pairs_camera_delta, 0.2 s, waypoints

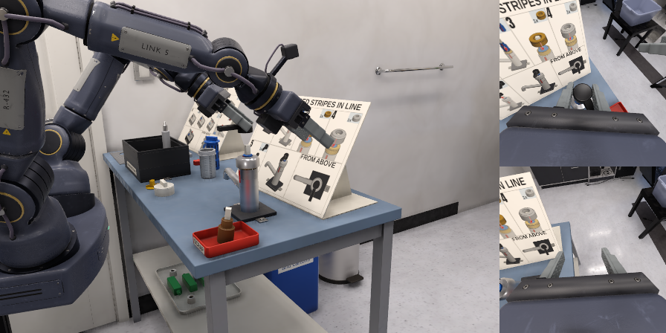R 122 -56 760, 72 52 46, 40 23 -89, 72. L -8 -101 946, 77 63 12, -6 26 -96, 34. Base. Camera 377, -4 -96 -26

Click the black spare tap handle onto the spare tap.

R: position x=+0 y=+0 z=+0 | L: position x=+3 y=+11 z=+7 rotation rx=+0.2 ry=-1.4 rz=-0.7 grip=-34 | base forward=+0 left=+0 turn_left=+0.0
